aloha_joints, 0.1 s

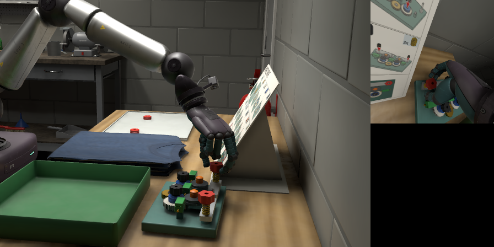R joints -3 40 -18 74 -9 35 34, 697 -123 81, -2 0 -100, 81 -58 -2, 38, tips 15 21 124, 24 74 125, 6 73 125, -10 40 64, -21 39 57. Torso joints 565. Base. Camera 733 -1094 412, -11 97 -24, 99 11 2
[-0.059, 0.705, -0.309, 1.296, -0.158, 0.609, 0.598, 0.39, 0.015, 0.021, 0.124, 0.024, 0.074, 0.125, 0.006, 0.073, 0.125, -0.010, 0.040, 0.064, -0.021, 0.039, 0.057, 0.565, 0.000, 0.000, 0.000]

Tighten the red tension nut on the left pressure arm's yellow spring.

[0.349, 0.681, 0.170, 1.311, -0.024, 0.526, -0.139, 0.39, 0.016, 0.020, 0.124, 0.024, 0.074, 0.125, 0.006, 0.074, 0.125, -0.010, 0.040, 0.065, -0.021, 0.039, 0.058, 0.565, 0.000, 0.000, 0.000]
